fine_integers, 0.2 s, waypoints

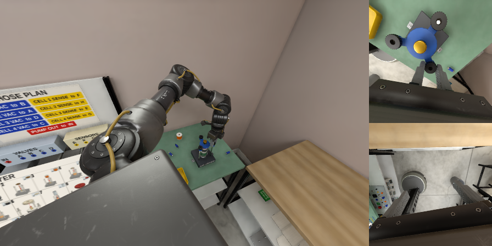R 422 -472 1320, 0 0 -100, 0 -100 0, 110. L 533 391 1029, 0 0 -100, 97 24 0, 26. Head 56 41. Camera 98 70 1635, 42 63 -65, 83 -56 0
42203,-47176,131970,-31411,3,10,11000,53325,39147,102872,-19388,-24694,-54,2644,9793,7126

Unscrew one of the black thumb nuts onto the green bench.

42129,-47222,131977,-31408,18,1,11000,53349,39144,102956,-11701,-29123,-42,0,9786,7127
